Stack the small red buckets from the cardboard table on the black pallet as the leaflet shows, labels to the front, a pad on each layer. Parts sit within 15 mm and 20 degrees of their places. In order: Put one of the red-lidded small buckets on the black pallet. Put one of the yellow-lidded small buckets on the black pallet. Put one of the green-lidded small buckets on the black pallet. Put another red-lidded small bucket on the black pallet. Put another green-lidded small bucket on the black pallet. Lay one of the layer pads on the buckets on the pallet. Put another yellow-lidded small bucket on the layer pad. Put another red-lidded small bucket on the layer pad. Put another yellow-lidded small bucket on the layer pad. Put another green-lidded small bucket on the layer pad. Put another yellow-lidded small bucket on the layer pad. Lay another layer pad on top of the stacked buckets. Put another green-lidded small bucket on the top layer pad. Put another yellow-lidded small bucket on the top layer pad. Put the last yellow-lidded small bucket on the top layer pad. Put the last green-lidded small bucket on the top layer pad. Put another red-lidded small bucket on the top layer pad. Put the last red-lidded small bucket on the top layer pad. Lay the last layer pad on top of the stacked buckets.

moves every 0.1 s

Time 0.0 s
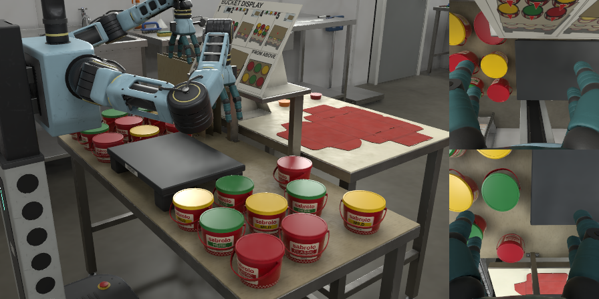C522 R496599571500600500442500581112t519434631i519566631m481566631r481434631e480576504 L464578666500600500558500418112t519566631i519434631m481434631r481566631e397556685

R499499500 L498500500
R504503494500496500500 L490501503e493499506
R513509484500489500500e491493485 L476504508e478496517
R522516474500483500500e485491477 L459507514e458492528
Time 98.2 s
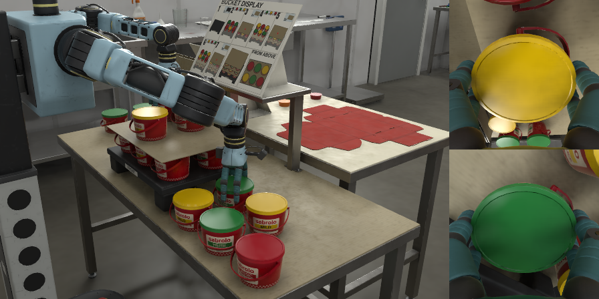C522 R506653557500600500478500402107t520438632i519561632m481561632r481438632e485568489 L452612648500600500413501450111t519562631i519435631m481435631r481563631e381547675

Rm500437495 Lt500501501r500501501
Rr500564495 Li500502501
R499499499 L499497500
R499487499 L499484500m500503501r500497501
R499471499500501500500 L497470502500501500500t500497501i500504502m500504502e498487500
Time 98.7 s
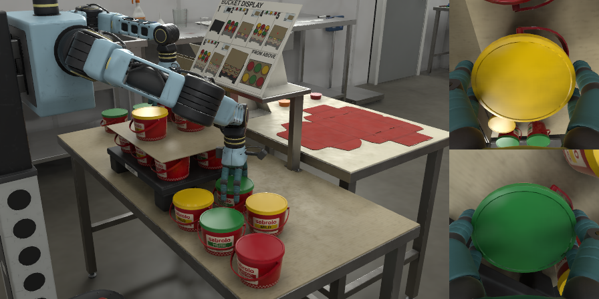C522 R506652557500600500478500402106t520439632i519561632m481560632r481439632e485568489 L452611648500600500413500450112t519564632i519434631m481434631r481565632e381547675

R500450500500502500500 L487461513500505500500r500496502e485482504
R499435500500503500500 L474464526500509500500t500500501i500501501m500501501r500499501
R498427501500504500500 L462479541500512500500t500502499i500499499m500498499r500502499
R497425502500504500500 L455496549500513500500t500503499i500498499r500503499
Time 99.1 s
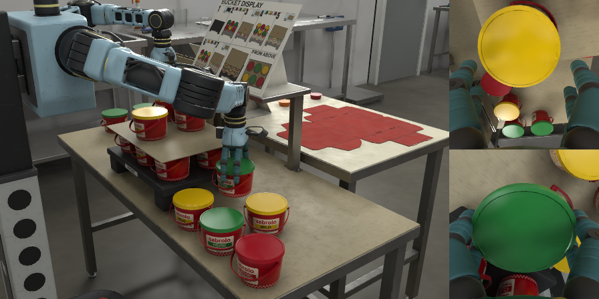C522 R506635557500600501475501403106t520439632i519561632m481560632r481439632e485562485 L446599654501600500410501457110t519563633i519436632m481437632r481562633e372542678

R497426503500504500500 L452510553500514501500i500498499r500503499
R495427506499504500500e504480502 L452518553500514501500t499502499m500498499r500502499
R489430511499505501500e507481509 L453523553500514501500
R480436517499505501500 L453526552500514501500
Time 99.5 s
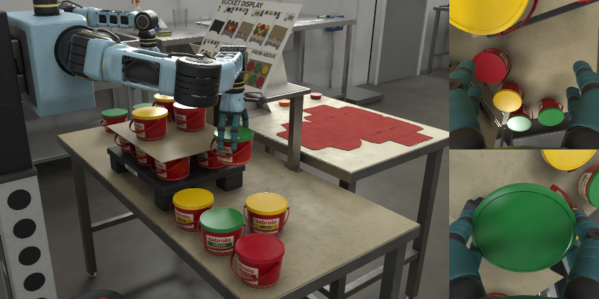C522 R505611558500600500470500405106t520439632i519561632m481560632r481439632e485556484 L431604672500600500404500472112t519565631i519435631m481434631r481565632e354546680

R466454525500505500500 L452528552501514501500i500499500r500501500
R453474530500504500500 L453528552501514500500r500501500
R441491529500504500500t498541502i501437494m501437495r501563495 L453528552501514500500e465506494
R435499524500504501500i501437494m501438495r501563495 L454528551501514500500
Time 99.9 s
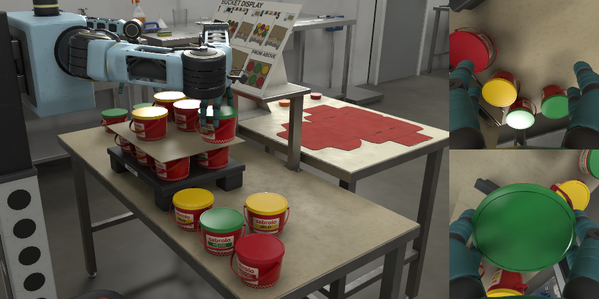C522 R492601567500600500465500406106t520439632i519561632m481560632r481439632e489554491 L416613689500600499401500488112t518566631i519434631m481434631r481566631e340549678

R431502517500504501500i501437494m501437495r501563495 L453527551501514500500
R430503511500504501500i502437494m502437495r502563495 L454527550501514500500
R435502507500504501500i502437494m502437495r502563495 L454527550501514500500
R445502505500504501500i502437494m502438495r502563495 L454528550501514501500
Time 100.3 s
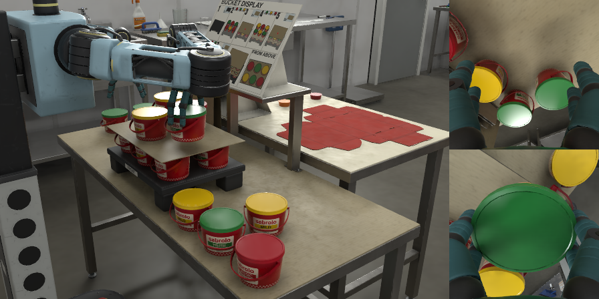C522 R470602572501600500460500408105t520439632i519561632m481560632r481439632e491555499 L401622706501600499400501504112t518566631i519434631m481434631r481566631e332551676

R463501502i502437494m502437495r502563495 L454528550501514501500
Ri502437494m502438495r502563495 L455527550501513501500
Rt498541502i502437494m502438495r502563495 L459524545501512500500
Ri502437494m502438495r502563495 L465520538501511500500
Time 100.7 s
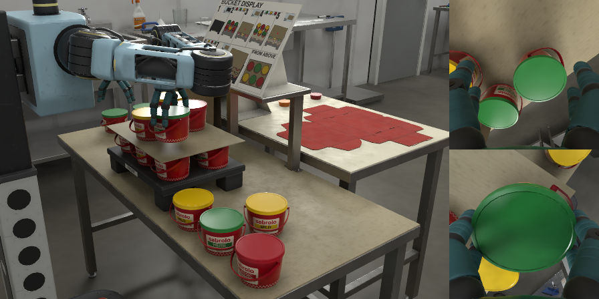C522 R461603573500600500458500409105t520439632i519561632m481560632r481439632e492557504 L386632722500600499402500520112t518566631i519434631m481434631r481566631e331552675

Ri502437494m502438495r502563495 L477513525
Ri502437494m502438495r502563495 L488506513502504500500
Ri502437494m502438495r502563495
Ri502437494m502438495r502563495
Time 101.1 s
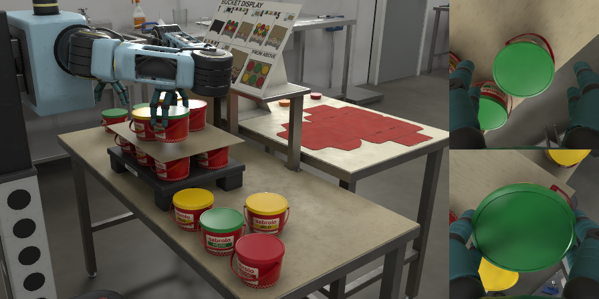C522 R460603573500600500458500409105t520439632i519561632m481560632r481439632e492557503 L380635729500600500404500526112t518566631i519434631m481434631r481566631e331553675

Ri502437494m502438495r502563495
Ri502437494m502438495r502563495
Ri502437494m502438495r502563495
Ri502437494m502438495r502563495
Ri502437495m503438495r502563495 L501499497
R500498498i503437495m503438495r503563495
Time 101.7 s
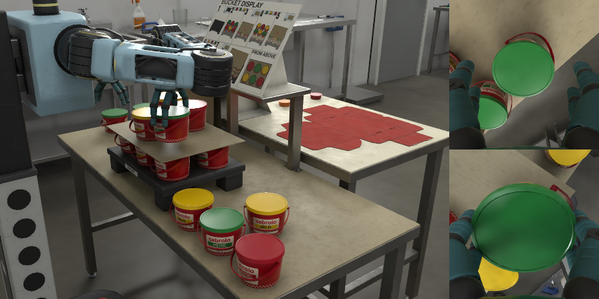C522 R461603573500600500458500409105t520439632i519561632m481560632r481439632e492557503 L380635729500600500404500526112t518566631i519434631m481434631r481566631e331553675

Ri503437495m503438495r503563495
Rt498542502i503437495m503438495r503563495
Ri503437495m503438495r503563495 L500499499
Ri503437495m503438495r503563495
Ri503437495m503438495r503563495
R500503499i503437495m503438495r503563495 L501506503
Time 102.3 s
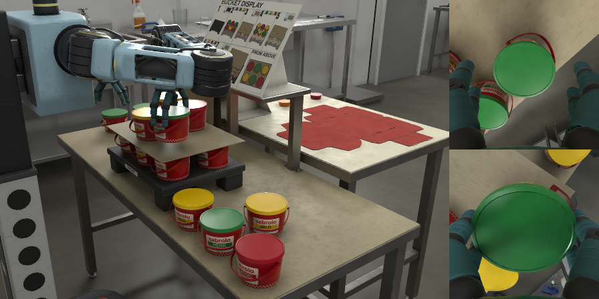C522 R461603573500600500458500409105t520439632i519561632m481560632r481439632e492557503 L381635729500600500403500526112t518566631i519434631m481434631r481566631e331553675

R499510499i503437495m503438495r503563495 L503517510
R499516499i503437495m503438495r503563495 L504530514e530508509
R499518499i503437495m503438495r503563495 L503539512500500500500e532513508
R500517499i503437495m503438495r503563495 L502539507
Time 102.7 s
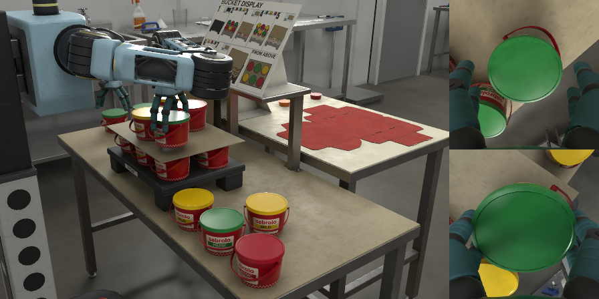C522 R461607573500600500458500409105t520439632i519561632m481561632r481439632e491559503 L382643732500600499404500526112t518566631i519434631m481434631r481566631e339556678

R499514498t497542502i503437495m503438495r503563495 L499533502
R499509498501500499500i503437495m503438495r503563495 L499523500
Ri503437495m503438495r503563495 L499512499
Ri503437495m503438495r503563495
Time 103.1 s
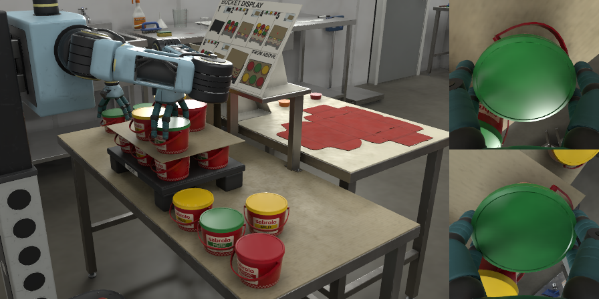C522 R460612573500600500458500409105t519439632i519561632m481561632r481439632e491560503 L382653733500600499404500526112t518566631i519434631m481434631r481567631e344560678

Ri503437495m503438495r503563495
Ri503437495m503438495r503563495 Li500501500r500499500
Ri503437495m503438495r503563495
R500501499t499532504i503452501m503452501r503548501 Lm500506500
Rt499510502i501484503m501484503r501516503 Lt500492503i500511504m500511504r500489504
Rt500499500i500501500m500501500r500499500 Lt500476505i500536506m500535506r500464506
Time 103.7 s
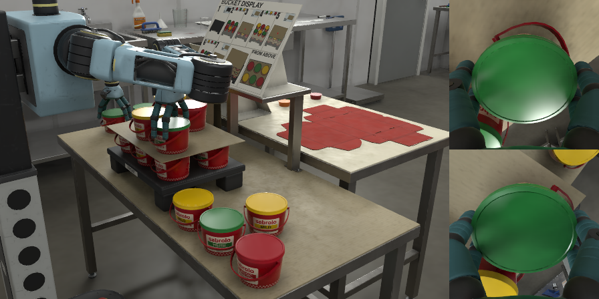C522 R460612573500600501458501409108t519438631i519562631m481562632r481438632e491560503 L382653733500600500404500526112t518565631i519435632m481437631r481565631e344560678

Rt500497500i500502500m500501500r500498500 Lt500460504i500559500m500556500r500440500
Ri500501501m500500501 Lt500456502i500565495m500564495r500434495
Li500565495m500564495r500436495
R500498499t500502501 L500499499
R500486499i500497501m500497501 L500487498
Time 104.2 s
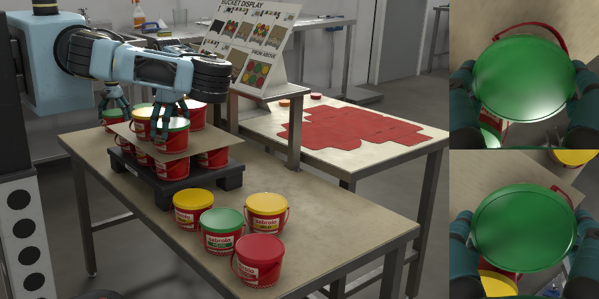C522 R461612573500600500458500409112t519434631i519566631m481566631r481435631e491560503 L382653733500600500404500526105t520560632i519438632m481439632r481561632e344560678

R502474498t500503502i500496502m500496502r500503502 L500471497500499501500
R513465493500498500500m500495502r500503502 L502451494500497500500
R527467486500495500500t500501501i500498501r500501501 L504437488500496500500
R542482480500493500500t500500499i500500499m500498501 L507433478500495500500
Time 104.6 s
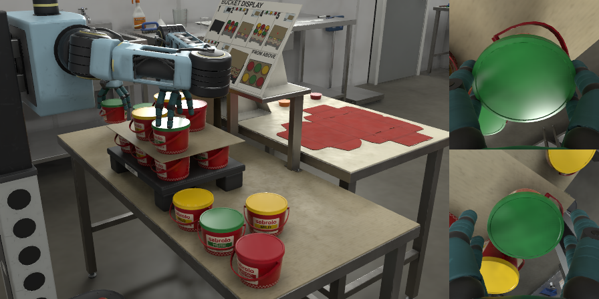C522 R466601571500600500461501408110t519437633i519563633m481561633r481437633e491556500 L382638732500600500403500523105t520560632i519438632m481439632r481561632e337555677

R553499477500492500500t500498499i500502499m500502499r500498499 L510435469500495500500
R558514476500492500500m500504499 L514442460499495500500
R558522474500492500500i500503499m500504498 L517449454499495500500
R556526472500492499500r500498499 L520457448499494500500
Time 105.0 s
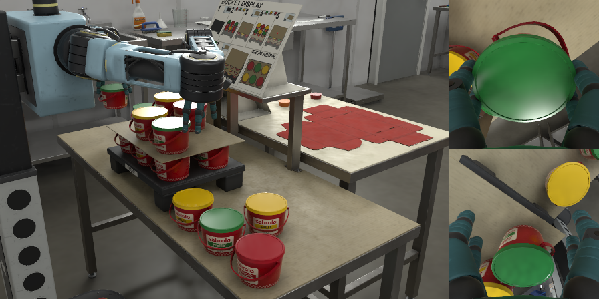C522 R484605564499600500470500405112t519435632i519565632m481565632r481435632e487556488 L387620719500600500402500518105t520560632i519438632m481439632r481560632e328551674

R555528470500492499500t500499499m500502499 L521463443499494500500
R553529467500492499500 L522469439499494500500
R552530465500492499500 L523474436499495500500
R550531463500492499500 L523478435499495500500
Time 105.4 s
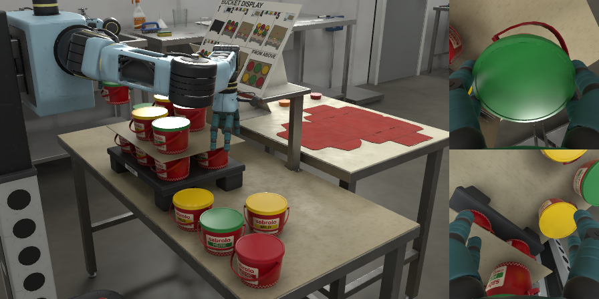C522 R502615554499600500479500402112t519434631i519566631m481566631r481434631e483556480 L395611700500600501401500511105t520560632i519438632m481439632r481560632e323550672

R548531462500492498500 L523481434499495500500
R547531460500492498500 L523483434499495500500
R545531459500492498500 L524484434499495500500
R544531458500493499500e497502495 L524484434499495500500t498460502i501564495m501563495r501438495e522494510
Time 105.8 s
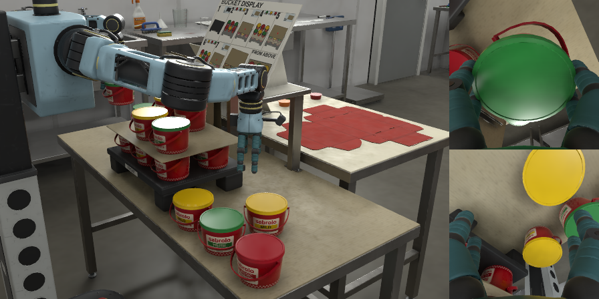C522 R518625541499600500488500401112t519434631i519566631m481566631r481434631e480557476 L403606679500600501400500505105t520560632i519438632m481439632r481560632e326549673

R543531458500493499500e498501497 L524485434499495500500i501564495m501563495r501438495e527492511
R538528461500493499500 L523485434499495500500i501564495m501563495r501438495
R532523466500494498500 L523486434499495500500i502564495m502563495r502438495
R520515477 L523486434499495500500i502564495m502563495r502438495
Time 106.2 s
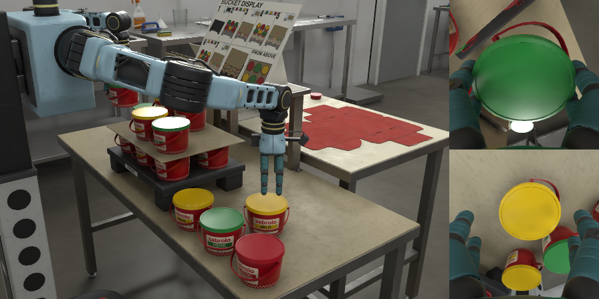C522 R530634529499600500495500400112t519434631i519566631m481566631r481434631e480557475 L411602658499600501400499499105t519560632i519438632m481439632r481560632e336547677

R510508488500498499500 L523488434499495499500i502564495m502563495r502438495
L523491434499494499500i502564495m502563495r502438495
L522495435499494499500i502564495m502563495r502438495e563489502
L519502442499495500500i502564495m502563495r502438495e559491499
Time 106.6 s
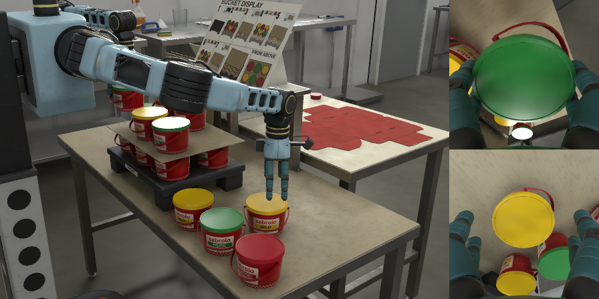C522 R532635528500600500496500400112t519434631i519566631m481566631r481434631e480558475 L419600637500600501400500492105t519560632i519438632m481439632r481560632e354544680

L515509453498496500500i502564495m502563495r502438495e549495496
L509509469i502564495m502563495r502438495
Li502564495m502563495r502438495
Li502564495m502563495r502438495
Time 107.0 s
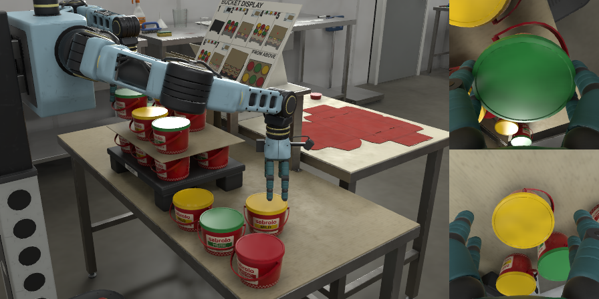C522 R532635527500600500496500400112t519434631i519566631m481566631r481434631e480558475 L423602627499600500401499489105t519560632i519438632m481439632r481560632e367542679

Li502564495m502563495r502438495
Li502564495m502563495r502438495
Li502564495m502563495r502438495
Li502564495m502563495r502438495
Li502564495m502563495r502438495
R498499501 L498499501i502564495m502563495r502438495
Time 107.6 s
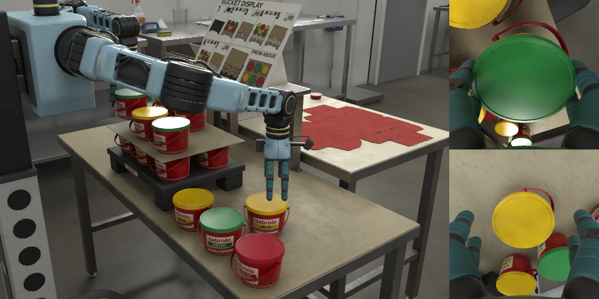C522 R532635527500600500496500400112t519434631i519566631m481566631r481434631e480558475 L423603627500600499401500489105t519560632i519438632m481439632r481560632e367542679

Li502564495m502563495r502438495
Li502564495m502563495r503438495
Li503564495m503563495r503438495
Li503564495m503563495r503438496
Lt498460502i503565495m503563495r503438496
Li503565495m503563495r503438496
R494505500 L498502500i503565495m503563495r503438496
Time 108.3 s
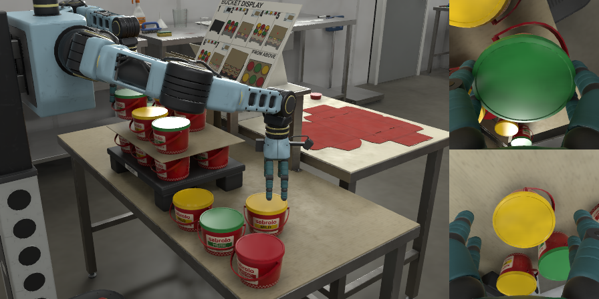C522 R532635528500600500496500400112t519434631i519566631m481566631r481434631e480558476 L423603627500600499401500489105t519560632i519438632m481439632r481561632e367543679

R486516501 L498509500501500500500i503565495m503563495r503438496
R482529501499500499500 L498515500i503565495m503563495r503438496
R485539501 L499518500i503565495m503563495r503438496
R490539500 L499516500i503565495m503563495r503438496
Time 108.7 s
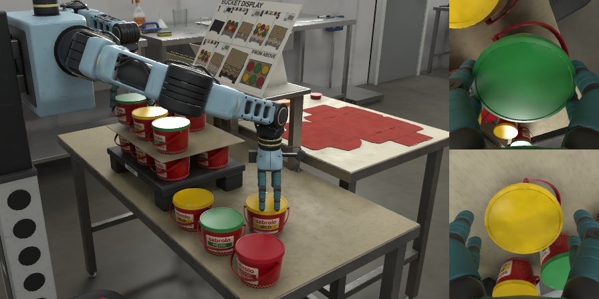C522 R528645528500600500496500400112t519434631i519566631m481566631r481434631e480560476 L422608627499600500401500489105t519560632i519438632m481439632r481560632e367544679

R495534500 L499514500500500499500i503565495m503563495r503438496
R497524499 L499509500i503565495m503563495r503438496
Li503565495m503564495r503438496
Li503565495m503563495r503438496
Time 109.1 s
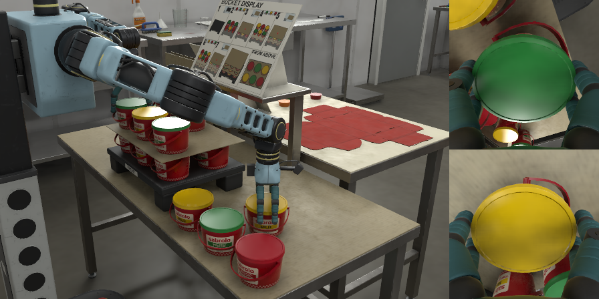C522 R527653528500600500497500400112t519433630i519567631m481567631r481433631e480563478 L423611627500600500401500489105t519560632i519438632m481439632r481561632e367546679

Li503565495m503564495r503438496
Rt500501501m500499500 Li503565495m503564495r503438496
Li503565495m503564495r503438496
R499500500t500508503i500489504m500489504r500511504 L499500500t498470503i503550501m503549501r503453501
Rt500524505i500464506m500465506r500536506 Lt499490502i501517503m501516503r501484503
Rt500540504i500441501m500441501r500559501 Lt500501500i500499500m500499500r500501500
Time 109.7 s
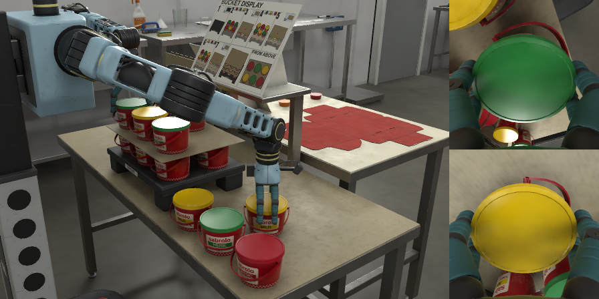C522 R527653528501600500497500400112t519436632i519564632m481564632r481436632e480563478 L423612627500600500401500489107t519561632i519438632m481438632r481561632e367546679

Rt500544502i500433496m500434496r500566496 Lt500502500m500498500r500501500
Ri500434495m500435495 Lm500500501r500500501
Ri500435495
R499499500 L499497500t500498501
R499486500501501500500 L499486500m500504502
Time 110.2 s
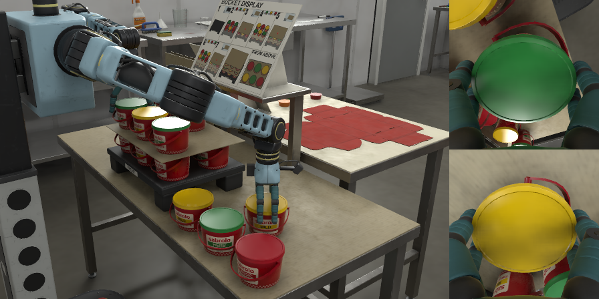C522 R527653528500600499497499400106t520440632i519562632m481562632r481439632e481563478 L422612627500600500401500489112t519564631i519434631m481434631r481565632e367546679

R499470500501503500500 L499472502500499500500i500504502r500496502
R500449500501508500500 L500460513500496500500t500498502i500504502
R498433501500513500500 L501457527500491500500i500501500m500501500
R497426504500516500500 L503462544500487500500t500501500i500499499m500499499r500501499
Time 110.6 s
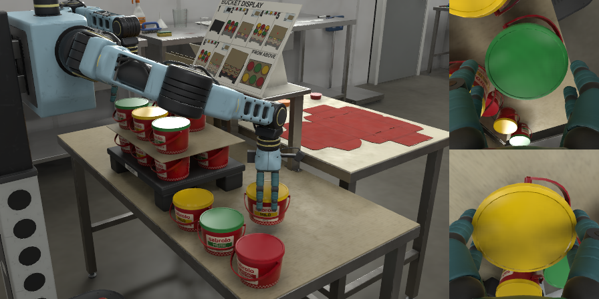C522 R527640528500600500490500401106t520440632i519562632m481562632r481439632e479559474 L423601630500600500401500486108t519562633i519438633m481438633r481562633e364543679

R494425509500517500500 L505469555500485500500t500503499i500497499m500497499r500503499
R489430518500517500500 L507477562500484500500t500503498i500497499m500497499r500504498e476495500
R484436528500517500500 L507482565500484500500
R478445540500517501500 L507485567501483500500t500501499
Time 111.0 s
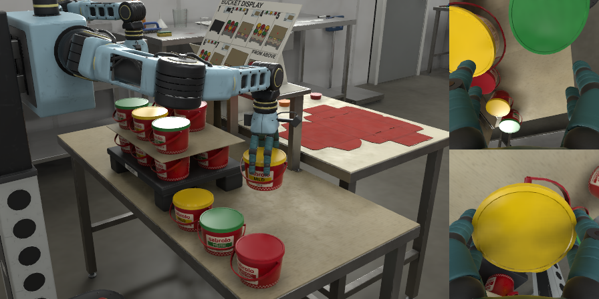C522 R524618533501600500471501404106t520440632i519562632m481562632r481439632e478554472 L426592649500600500405500469112t519565631i519435632m481435632r481565632e355541680

R473454549500518501500 L506488567501483500500i500499499m500499499
R468465556500518501500e521498530 L506489568501483500500t500501500
R466474560500518500500 L507491568501483500500i500499500
R464481562500517500500 L507491568501483500500
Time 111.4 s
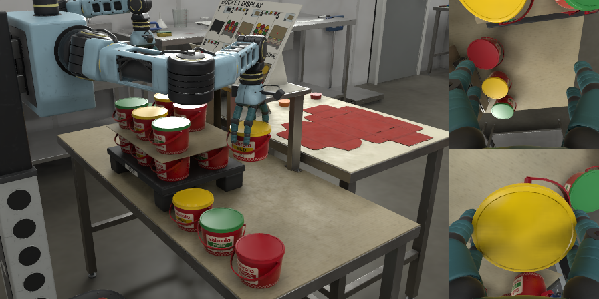C522 R515605550500600500452500412106t520440632i519562632m481562632r481439632e483554480 L428588671500600499413500451112t519566631i519434631m481434631r481565631e352541680

R463487562500517500500 L507492567501484500500
R463492563500517500500t498540501i501435495m501436495r501562495 L507492567502484500500
R463495563500517500500i501435495m501435495r501562495 L506492567502484500500
R463497563501517500500i501435495m501435495r501562495 L507491566502483500500e524493498
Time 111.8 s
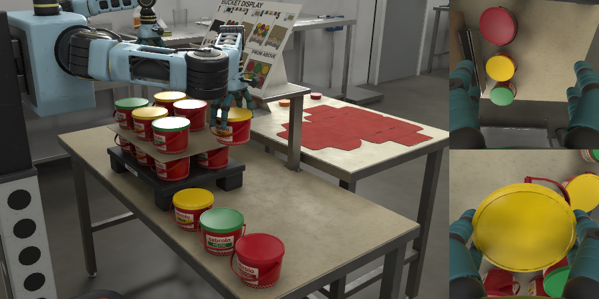C522 R503603570501600499435500424105t520440632i519562632m481562632r481439632e490555496 L431585693500600499423499436112t519566631i519434631m481434631r481566631e356541680

R464498561501517500500i501435495m501435495r501562495e511501559 L507491565502483500500
R467498556501515500500i501435495m501435495r502562495 L506492559502485500500
R472497548501513500500i502435495m502435495r502562495 L505493550502487500500
R481498531i502435495m502435495r502562495 L502495532
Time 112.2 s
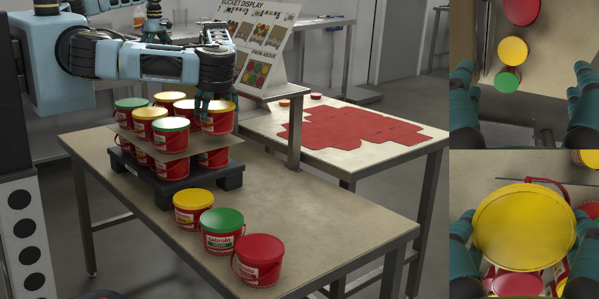C522 R492603590500600499423500437105t520441632i519562632m481562632r481439632e493556514 L433583713499600499436499423112t519566631i519434631m481434631r481566631e366539679

R490497515501504500500i502435495m502435495r502562495 L500497516
Ri502435495m502435495r502562495
Ri502435495m502435495r502562495
R499498498i502435495m502435495r502562495
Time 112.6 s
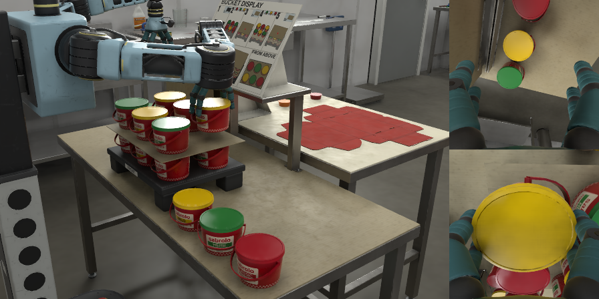C522 R490602594500600500420500440105t520441632i519562632m481562632r481439632e493556518 L434582718500600500438500421112t519566631i519434631m481434631r481566631e368538678

Ri502435495m502435495r502562496
Ri502435495m502435495r502562496
Rt498539502i502435495m502435495r502562496
R500498498i502435495m502435495r502562496
Ri502435495m502435495r502562496
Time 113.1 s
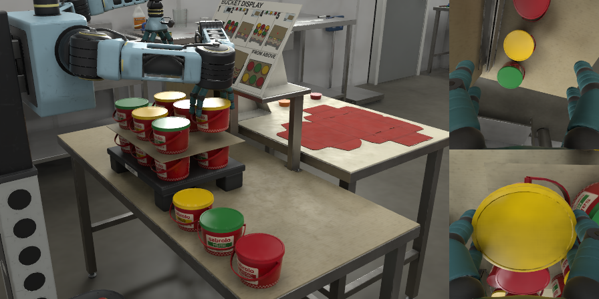C522 R490603594500600500420500439105t520440632i519562632m481562632r481439632e493556517 L434582718499600500438500421112t519566631i519434631m481434631r481566631e368538678

Ri502435495m502435495r502562496
Ri502435495m502435495r502561496
Ri502435495m502435495r502561496
Ri502435495m502435495r502561496
Ri502435495m502435495r502561496
R499502498i502435495m502435495r502561496 Lt500488500i500512500m500512500r500489500
R498509498i502435495m502435495r502561496
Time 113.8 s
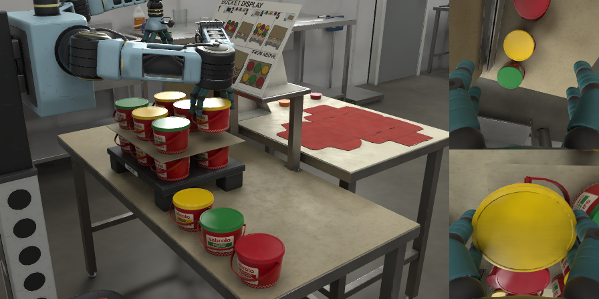C522 R490603594500600500420500439105t520440632i519562632m481562632r481439632e493556517 L434582718499600500438500421112t519564632i519436632m481436631r481564632e368538678

R498515498i502435495m502435495r502561496 Lt500489500m500512500r500489500
R498518498i502435495m502435495r502561496 Lt500490499i500509499m500511499r500490499
R499517499t498540502i502435495m502435495r503561496 Lt500489500i500510500m500511500r500490500
R499513499i503435495m503435495r503561496 Lt500489500i500511500m500512500r500490500
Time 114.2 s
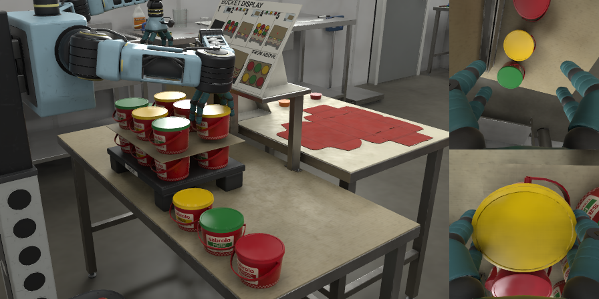C522 R490609594500600500420500439105t520440632i519562632m481562632r481439632e493559517 L434582718499600500438500421083t519548631i519449631m481451631r481550631e368538678

R499509499i503435495m503435495r503561496 Lt500488500i500511500m500512500r500489500
Ri503435495m503435495r503561496 Lt500489500i500511500m500512500r500489500
Ri503435495m503435495r503561496 Lt500488500i500511500m500512500r500489500
Ri503435495m503435495r503561496 Lt500488500i500511500m500512500r500489500
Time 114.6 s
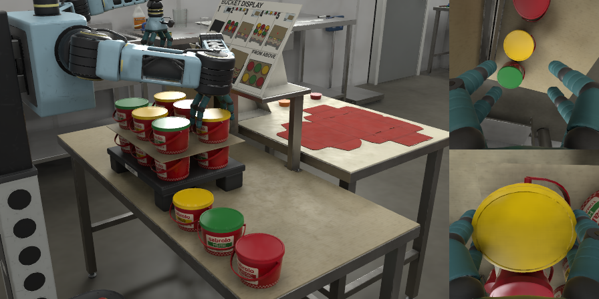C522 R490611594500600500420500439105t520440632i519562632m481562632r481439632e492560517 L434582718499600500438500421056t519534631i519462632m481465631r481538632e368538678

Ri503435495m503435495r503561496 Lt500488500i500512500m500512500r500489500
Ri503435495m503435495r503561496 Lt500487500i500512500m500512500r500488500
Ri503435495m503435495r503561496 Lt500489500i500513500m500512500r500487500
Ri503435495m503435495r503561496 Lt500494500i500513500m500505500r500487500
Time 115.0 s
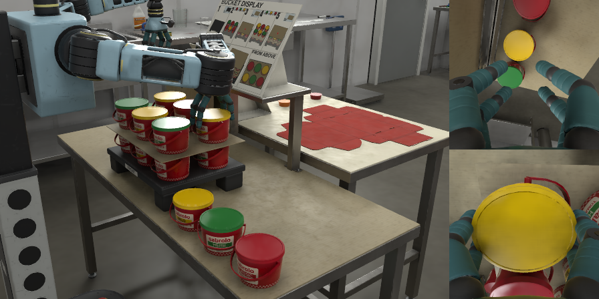C522 R490611594500600500420500439105t520440632i519562632m481562632r481439632e492560517 L434582718499600500438500421028t519519631i519475632m481478631r481525632e369538678

Ri503435495m503435495r503561496 L500499498t500496500i500506500m500505500r500493500
Ri503435495m503435495r503561496 Lt500498499i500502499m500502499r500498499
Ri503435495m503435495r503561496 Lt500495498i500506497m500508498r500494497
Ri503435495m503435495r503561496 L499498498t499500500i500503500m500503500r500498500
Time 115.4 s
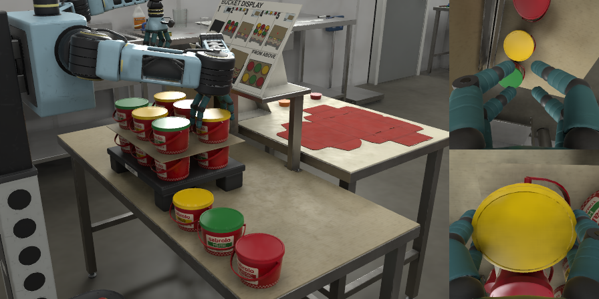C522 R490611594500600500420500439105t520440632i519562632m481562632r481439632e492560517 L434582718499600500438500421016t519515631i519482631m481483631r481517631e369538678

Ri503435495m503435495r503561496 Li500502500r500498500
Ri503434495m503435495r503561496 Lt500502501
Ri503434495m503435495r503561496
R499501499t498530503i502450501m502450501r502546501
Rt499510503i501483504m501483504r501516504
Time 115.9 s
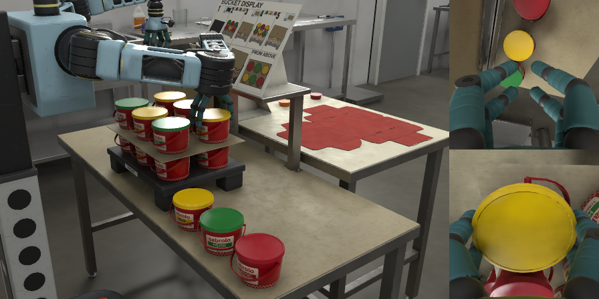C522 R490611594500600500420500439106t519440631i519562632m481562632r481439632e492560517 L434582718499600500438500421015t519515631i519484631m481485631r481516631e369538678

Rt500499500i500501500m500501500r500499500
Rt500498500i500501500m500501500r500499500
Rr500500501
hold
R499497499
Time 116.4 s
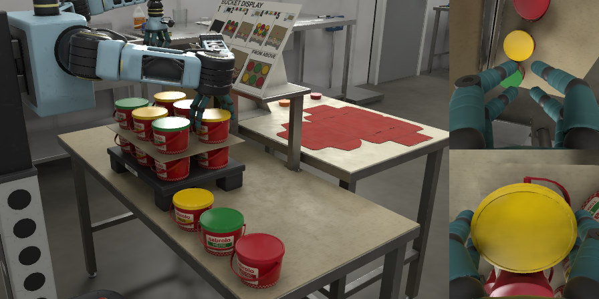C522 R490612594500600500420500439112t520435631i519566631m481566631r481434631e492560517 L434582718499600500438500421015t519515631i519484631m481485631r481516631e369538678

R499485499i500497502m500497502r500504502
R501471497t500502502r500505502
R507459488500498500500t500502502i500496502m500496502r500505502
R514459477500495500500t500499500i500499500m500499500r500501500
